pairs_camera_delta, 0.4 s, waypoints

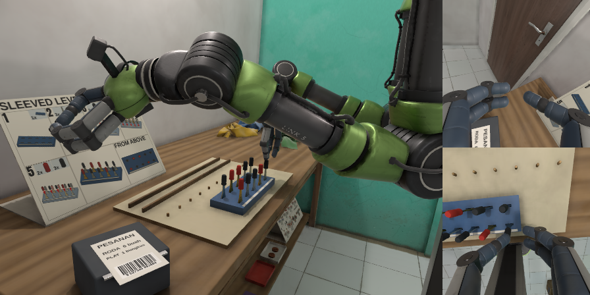R 143 17 916, -4 96 27, 47 -22 86, 20, tips 0 -19 145, 12 19 147, -12 19 147. L -232 -23 431, -86 51 -6, -38 -55 74, 20, tips 0 19 130, 12 -18 131, -12 -18 130. Base. Camera 364, 4 -96 -27

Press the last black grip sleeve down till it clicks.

R: position x=+1 y=+16 z=+4 rotation rx=+0.1 ry=+0.2 rz=-0.3 thumb thumb_x=+0 thumb_y=-1 thumb_z=+0 index index_x=+0 index_y=+0 index_z=+1 middle middle_x=+0 middle_y=+0 middle_z=+0 | L: position x=+0 y=+0 z=-1 grip=+1 thumb thumb_x=+0 thumb_y=+0 thumb_z=+0 index index_x=+0 index_y=+0 index_z=+0 middle middle_x=+0 middle_y=+0 middle_z=+0 | base forward=+0 left=+0 turn_left=+0.0
